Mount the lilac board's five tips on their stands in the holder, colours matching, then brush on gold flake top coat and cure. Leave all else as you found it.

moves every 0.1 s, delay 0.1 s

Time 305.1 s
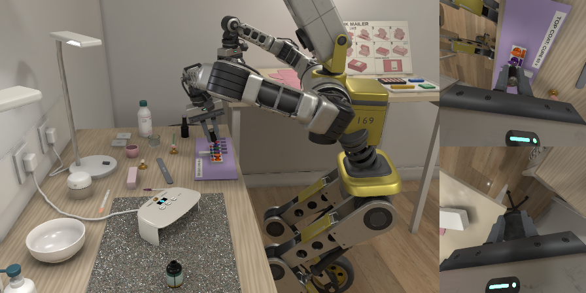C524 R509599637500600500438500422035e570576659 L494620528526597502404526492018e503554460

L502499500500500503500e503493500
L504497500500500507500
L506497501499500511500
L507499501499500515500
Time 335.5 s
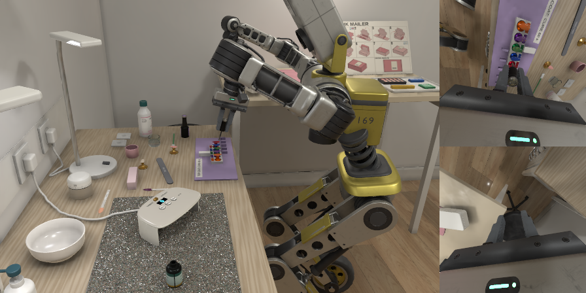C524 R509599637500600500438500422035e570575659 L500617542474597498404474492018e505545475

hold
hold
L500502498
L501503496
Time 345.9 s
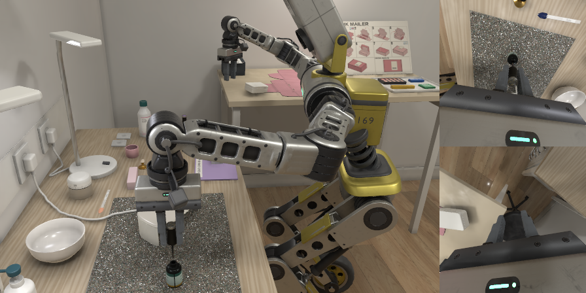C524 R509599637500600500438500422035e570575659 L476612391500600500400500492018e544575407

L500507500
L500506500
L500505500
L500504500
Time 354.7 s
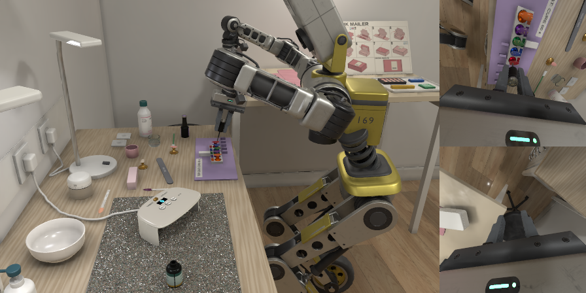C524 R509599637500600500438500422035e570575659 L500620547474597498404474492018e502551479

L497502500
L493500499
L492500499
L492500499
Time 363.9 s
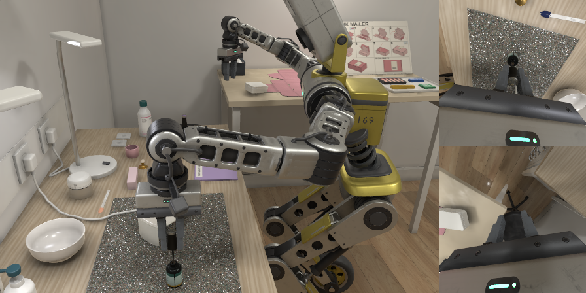C524 R509599637500600500438500422035e570575659 L476616391500600500400500491018e544576407

hold
hold
L500505500
L500510500
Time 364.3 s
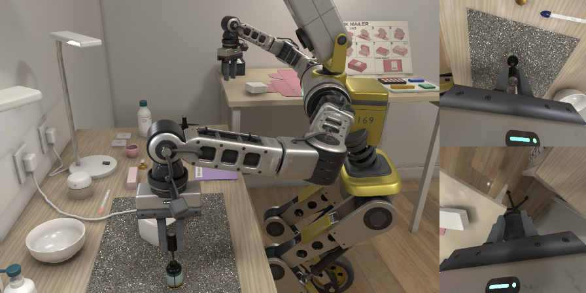C524 R509599637500600500438500422035e570575659 L476616391500600500400500491018e544577407

L500515500
L500516500
L499513500500501500500
L497509500
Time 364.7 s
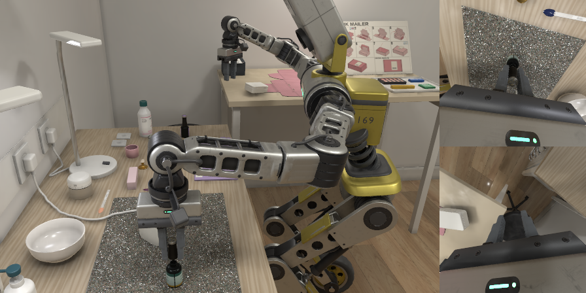C524 R509599637500600500438500422035e570575659 L476622391500600500400500492018e545578406

L499504499
L502501498
L503500499
L503500502
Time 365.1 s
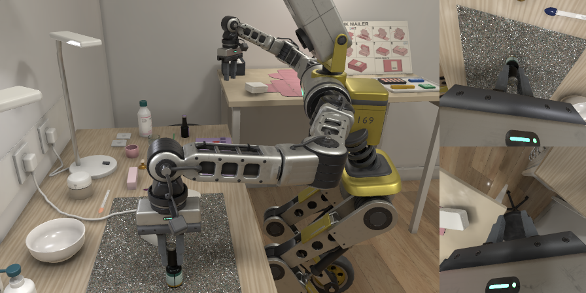C524 R509599637500600500438500422035e570575659 L476624391500600500400500492018e546578406

L500499503
L498499503
L498498501
L500495498
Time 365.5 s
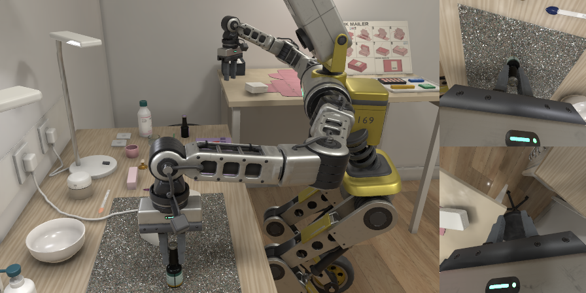C524 R509599637500600500438500422035e570575659 L476624392500600500400500492018e546578406

L500491498
L500488499
L500484500
L500480500
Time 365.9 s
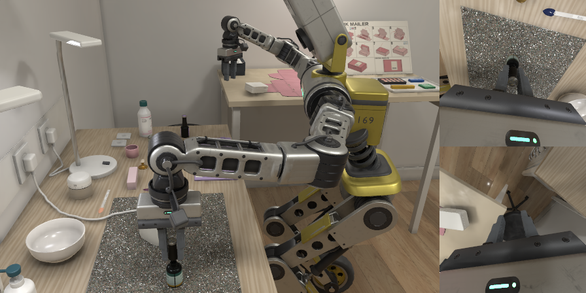C524 R509599637500600500438500422035e570575659 L476619391500600500400500492018e545577407

L500480500
L500484500
L500489500
L500493500
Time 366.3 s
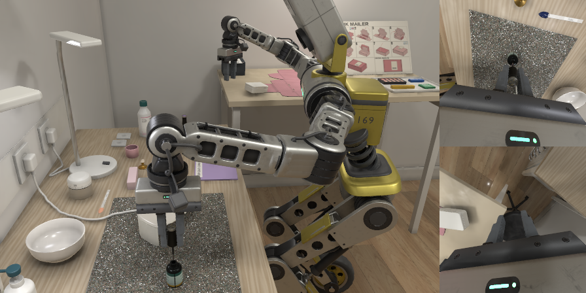C524 R509599637500600500438500422035e570575659 L476611391500600500400500492018e543576407

hold
hold
hold
hold
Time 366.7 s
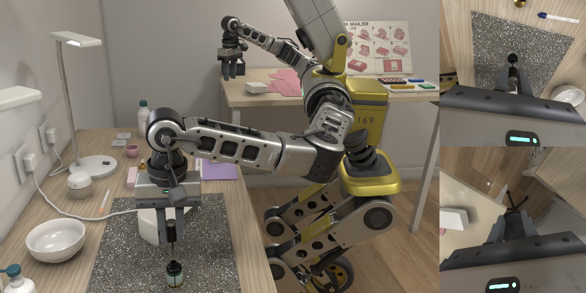C524 R509599637500600500438500422035e570575659 L476611391500600500400500492018e543576407

hold
hold
hold
L500495503
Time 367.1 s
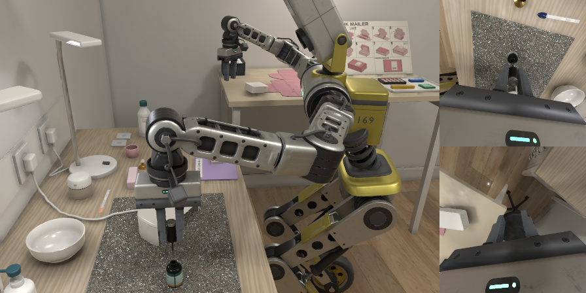C524 R509599637500600500438500422035e570575659 L476611391500600500400500492018e543576407

L501491509
L502492525500500499500
L504496541500499497500
L505499555500500496500
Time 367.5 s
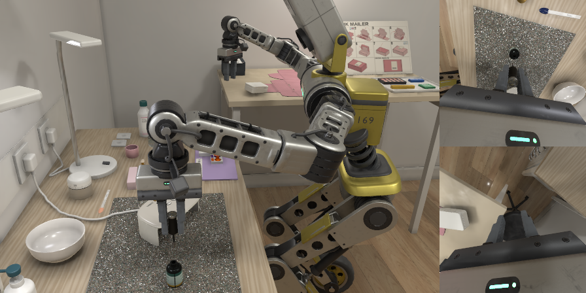C524 R509599637500600500438500422035e570575659 L477608398501600500400501492018e544576407

L506500563501500496500e499498501
L507500566502500496500e496496502
L507500567501500496500e489493505
L507500567501500496500
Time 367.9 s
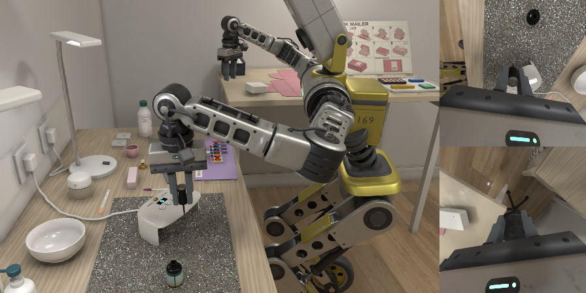C524 R509599637500600500438500422035e570575659 L480608429507600500401507492018e542574408

L506500567501500496500
L506500568502500496500
L506500568502500496500
L507500567501500496500e469484522
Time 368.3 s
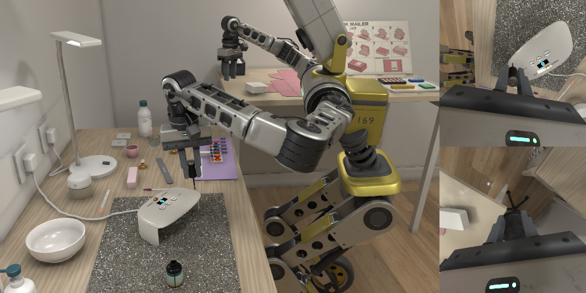C524 R509599637500600500438500422035e570575659 L483608457513599500401513492018e531571414

L507500567501500496500
L506500568501500496500
L506501568501500496500
L506500568501499496500e466488540
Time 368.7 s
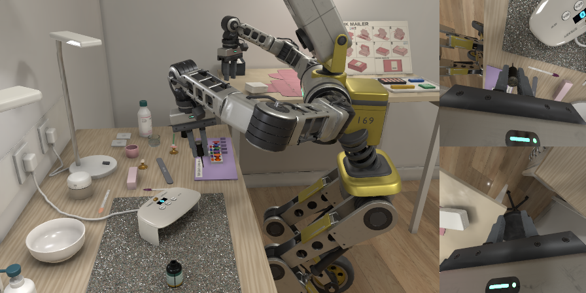C524 R509599637500600500438500422035e570575659 L487608486519598500402519492018e517565427

L506500567502499496500e469488543
L506500566502500496500e471491547
L506503562501500497500e475495547
L505512549501500498500e481502538
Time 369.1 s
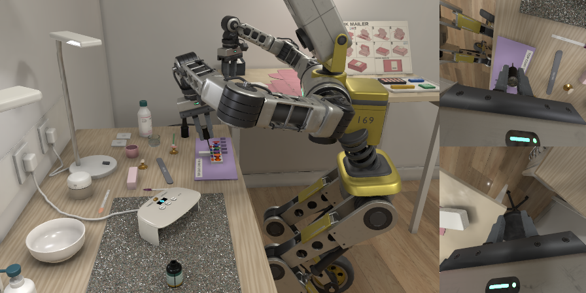C524 R509599637500600500438500422035e570575659 L490608514524597501403524492018e505561447

L503521533501500498500e487507526
L501522516
L500517505
L500509500
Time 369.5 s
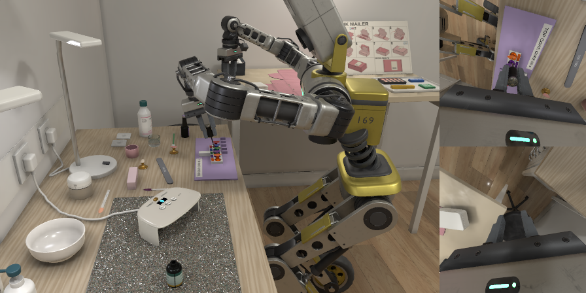C524 R509599637500600500438500422035e570575659 L491617523526597502404526492018e501564454

hold
hold
L500500500
hold
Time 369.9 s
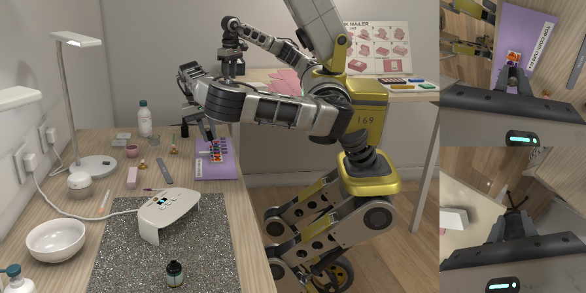C524 R509599637500600500438500422035e570575659 L491617523526597502404526492018e501564454

hold
hold
L499502498
L499504497
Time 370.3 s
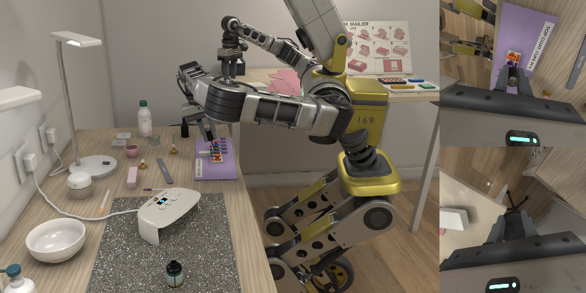C524 R509599637500600500438500422035e570575659 L491617523526597502404526492018e501564454

L500505496
L501504496
L501505497
L501505499
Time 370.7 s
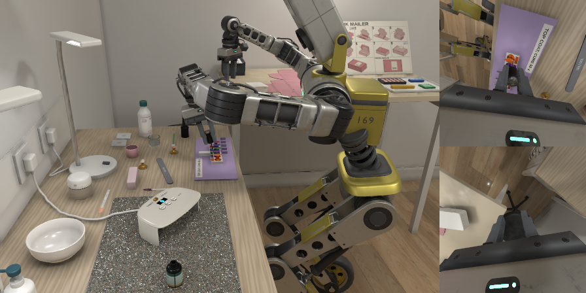C524 R509599637500600500438500422035e570575659 L491619521526597502404526492018e501565452

L504503500
L506500501
L507500501
L507500501
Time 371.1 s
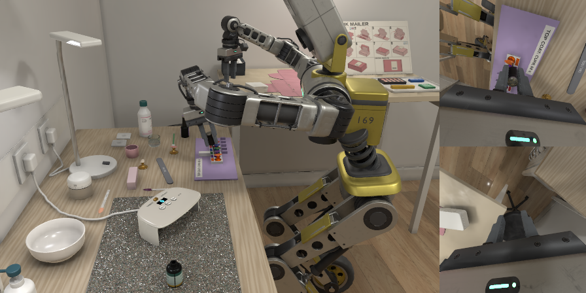C524 R509599637500600500438500422035e570575659 L493620521526597502404526492018e501565452

L505498500
L500497500
L493498500
L490501499
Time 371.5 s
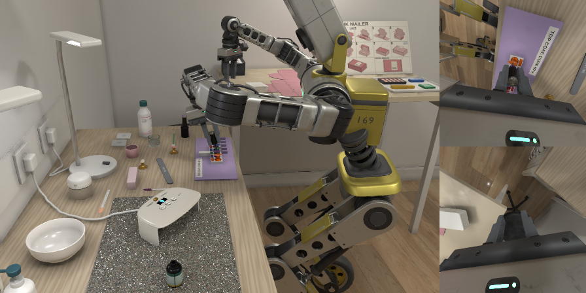C524 R509599637500600500438500422035e570575659 L494619521526597502404526492018e501565452

L493503499
L498504500
L503502501
L506500500
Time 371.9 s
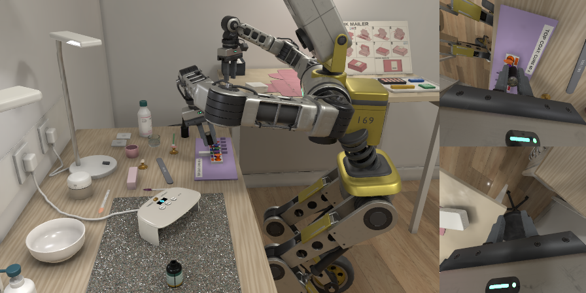C524 R509599637500600500438500422035e570575659 L492620521526597502404526492018e501566452

L508500500
L508500501
hold
hold
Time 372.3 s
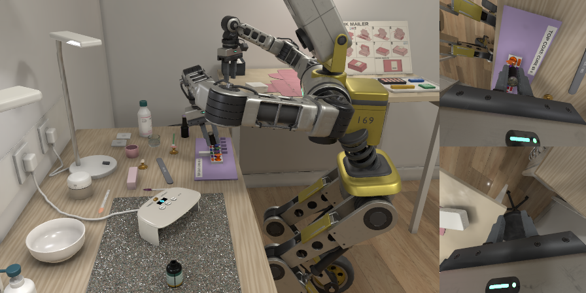C524 R509599637500600500438500422035e570575659 L494620521526597502404526492018e501566452

hold
L502499500500500503500
L504497500499500507500e504490496
L505497501499500511500e505486497
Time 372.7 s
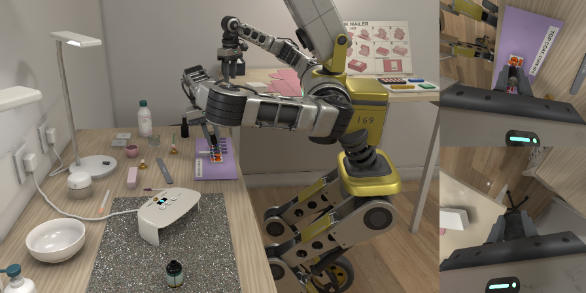C524 R509599637500600500438500422035e570575659 L495620521521598501403521492018e502564451

L507498501499500515500
L508500501499500517500
L508500501499500517500
L508500501498500516500
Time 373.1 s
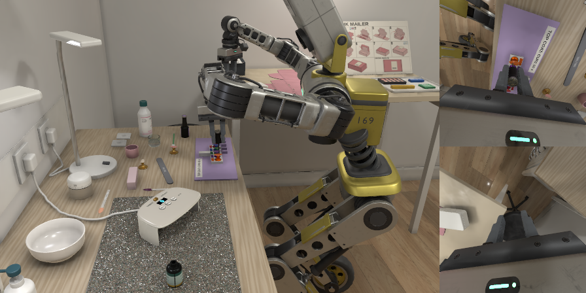C524 R509599637500600500438500422035e570575659 L498619522497600500400497492018e504559450

L508500501498500516500
L507500500498500514500
L505501500499500511500
L502503500500500506500
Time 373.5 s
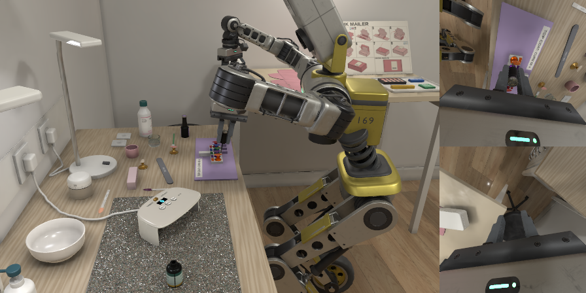C524 R509599637500600500438500422035e570575659 L501619522476597498403476492018e505554453

L500504500500500502500
L497503500
L495501500
L494500499
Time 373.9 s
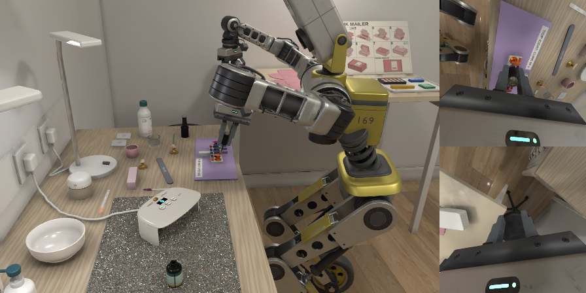C524 R509599637500600500438500422035e570575659 L501620522475597498404475492018e504554453

L493499499
L495499499
L500498500
L506498501
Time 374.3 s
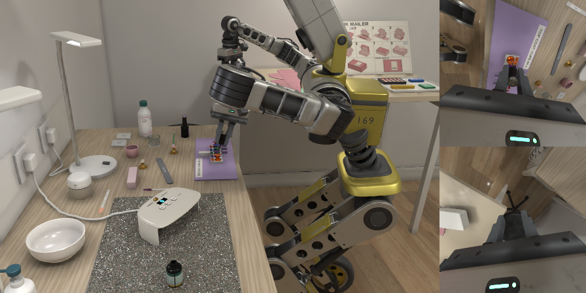C524 R509599637500600500438500422035e570576659 L499620522474597498404474492018e505555452

L508500501
L505503500
L501504500
L498502500
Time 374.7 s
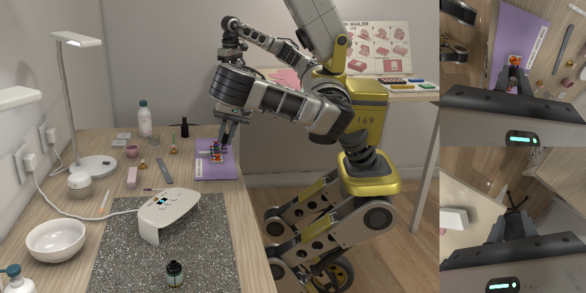C524 R509599637500600500438500422035e570575659 L501621522474597498404474492018e504555453

L495500500
L493500499
L493500499
L495499499e502496500
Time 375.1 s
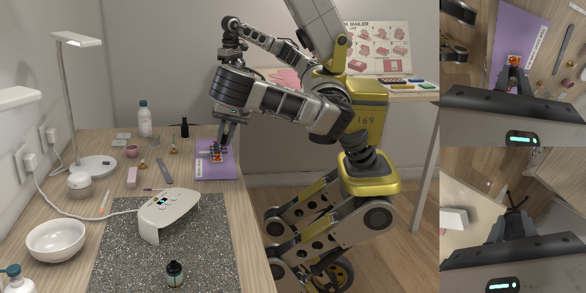C524 R509599637500600500438500422035e570575659 L500620522475597498403475492018e504555452

L499498500
L506498501
L509501501
L506503501
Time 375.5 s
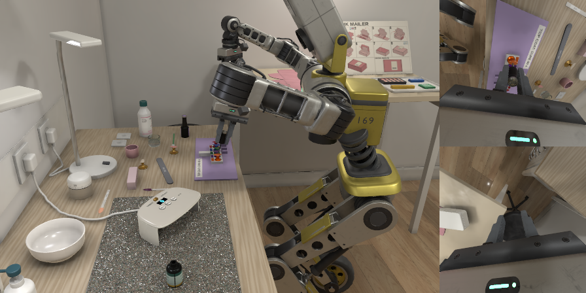C524 R509599637500600500438500422035e570575659 L501620522474597498404474492018e505553453

L501503500
L497502500
L495500499
L493500499
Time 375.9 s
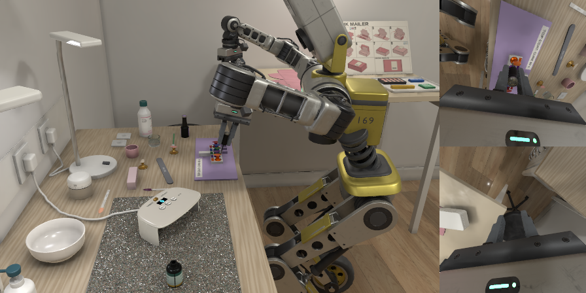C524 R509599637500600500438500422035e570575659 L501620522475597498404475492018e505554453

L493500499
hold
L498501500
hold
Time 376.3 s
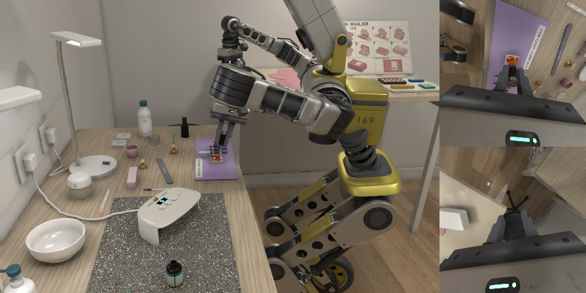C524 R509599637500600500438500422035e570575659 L499620522475597498404474492018e505554452

hold
L500498502
L501497504
L503498510
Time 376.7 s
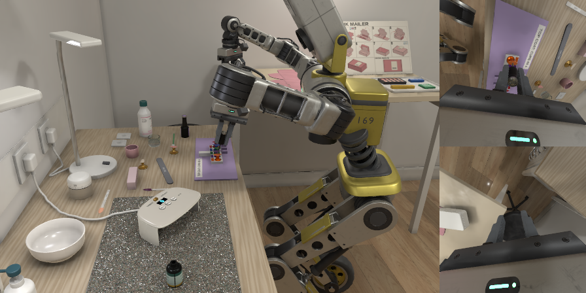C524 R509599637500600500438500422035e570575659 L499620522474597498404474492018e505554453

L505499515
L505500515
L504501510
L502503504
